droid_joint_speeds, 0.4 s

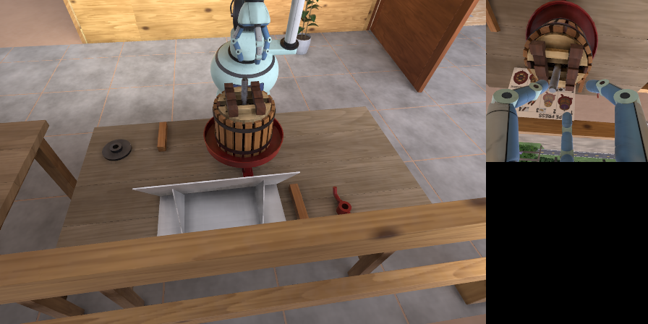R joints 6 -25 132 4 44 -75, 308 -25 379, 33 -1 -95, 38 92 13, 67, tips 0 -42 147, 36 21 147, -36 21 147. Torso joints 226. Base. Camera 1093 -151 809, -64 8 -76, 11 99 2

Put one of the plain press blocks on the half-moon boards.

[0.85, 0.56, -0.54, 0.12, 0.55, -0.50, 0.52, 0.000, 0.000, 0.000, 0.000, 0.000, 0.000, 0.000, 0.000, 0.000, 0.000, 0.000, 0.000, 0.000]
